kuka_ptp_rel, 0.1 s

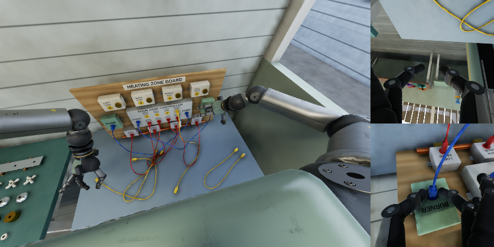R joints 45 67 -58 109 -45 -24 18, 603 -297 201, 57 23 -79, -12 97 20, 17, tips 0 -17 143, 23 81 143, 0 18 147, -23 81 143. L joints 104 43 -138 107 -78 25 -132, 324 348 183, -58 15 -80, -14 -99 -9, 25, tips 0 22 145, 23 -102 129, 0 -21 147, -23 -101 131. Torso joints 858. Base. Camera 127 -18 776, 58 -15 -80, -24 -97 0

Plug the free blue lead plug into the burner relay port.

R: PTP_REL {A1 -0.07, A2 0.24, A3 0.05, A4 0.46, A5 -0.06, A6 -0.11, A7 0.26}
R: GRIP(25.2)
R: SET_index({index_x 0.0, index_y 3.5, index_z -2.7})
R: SET_ring({ring_x 0.0, ring_y 3.0, ring_z -2.2})
L: PTP_REL {A1 -0.11, A2 0.08, A3 0.12, A4 0.19, A5 0.07, A6 0.01, A7 0.42}
L: GRIP(23.1)
L: SET_thumb({thumb_x 0.0, thumb_y -1.5, thumb_z 0.0})
L: SET_middle({middle_x 0.0, middle_y 1.9, middle_z 0.0})
